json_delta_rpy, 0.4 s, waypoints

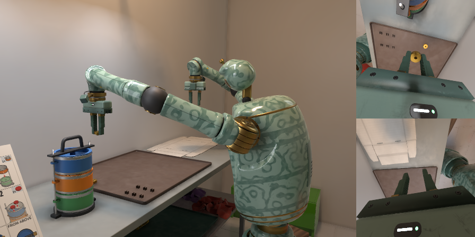R 464 -354 308, -1 0 -100, -100 -1 1, 36. L 654 290 242, 0 1 -100, 99 -17 -1, 25. Base. Camera -50 1270 462, 35 -93 -14, -93 -35 1

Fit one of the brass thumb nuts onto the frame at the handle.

{"right": {"position": {"x": -0.1, "y": 0.1, "z": 0.2}}, "left": {"position": {"x": -23.1, "y": 45.0, "z": 52.9}, "rotation": {"roll": 0.0, "pitch": -0.1, "yaw": 17.6}, "grip": 0.14}}
